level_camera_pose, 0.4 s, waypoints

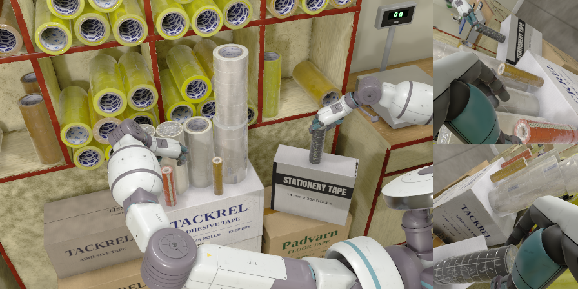R 367 1082 1377, -20 88 42, -95 -6 -31, 29, tips 22 23 153, 22 90 154, 8 56 78. L -208 1020 1133, -12 90 42, -96 1 -28, 60, tips 21 -18 153, 30 -98 155, 6 -98 155. Camera 2122, -2 64 77, 100 4 0
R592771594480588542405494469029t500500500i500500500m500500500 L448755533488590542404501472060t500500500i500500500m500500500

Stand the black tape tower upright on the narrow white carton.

R592771594480588542405494469031t500499500i500501500 Lt500499500
